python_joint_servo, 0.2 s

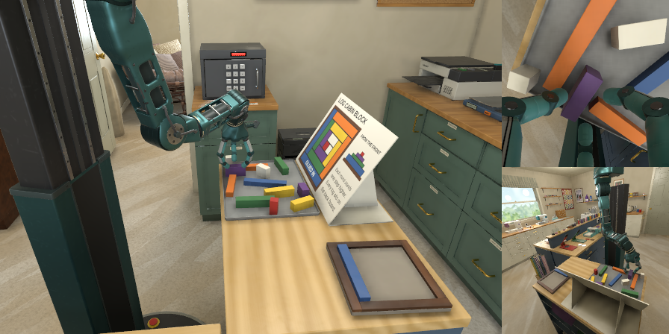R joints -61 9 90 30 -72 131, 229 375 60, 0 0 -100, 31 -95 0, 48, tips 0 -32 152, 28 16 152, -28 16 152. Torso joints 841. Base. Camera 476 -660 589, -16 87 -46, 98 18 0
arm.servo_j([-1.063, 0.156, 1.573, 0.519, -1.253, 2.280])
arm.gripper.move(0.048)
arm.move_thumb(0.000, -0.032, 0.152)
arm.move_index(0.028, 0.016, 0.152)
arm.move_middle(-0.028, 0.016, 0.152)
torso.move(0.841)
base.move(0.000, 0.000, 0.000)

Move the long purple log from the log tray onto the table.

arm.servo_j([-1.060, 0.156, 1.534, 0.527, -1.220, 2.256])
arm.gripper.move(0.039)
arm.move_thumb(0.000, -0.028, 0.152)
arm.move_index(0.024, 0.014, 0.152)
arm.move_middle(-0.024, 0.013, 0.152)
